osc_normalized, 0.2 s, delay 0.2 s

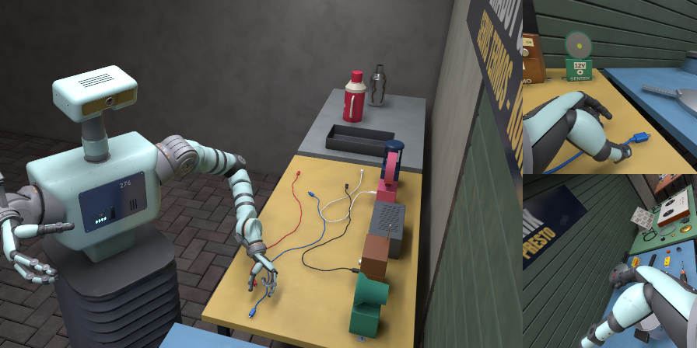R 455 -253 530, 63 77 -12, 72 -63 -27, 81, tips 13 -10 103, 18 89 104, 3 90 105. L 374 282 43, 35 -70 -63, -89 -45 0, 31, tips 13 -9 104, 12 -69 105, 5 -36 62. Base. Camera 1150 -420 1033, -65 58 -49, 67 74 1

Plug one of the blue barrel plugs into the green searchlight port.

[0.000, 0.000, 0.000, 0.000, 0.000, 0.000, -1.00, 0.000, 0.000, 0.000, 0.000, 0.000, 0.000, 0.000, 0.000, 0.000, 0.000, 0.000, 0.000, 0.000, 0.000, 0.000, 0.22, 0.000, 0.000, 0.000, 0.000, 0.000, 0.000, 0.000, 0.000, 0.000, 0.000, 0.000, 0.000]
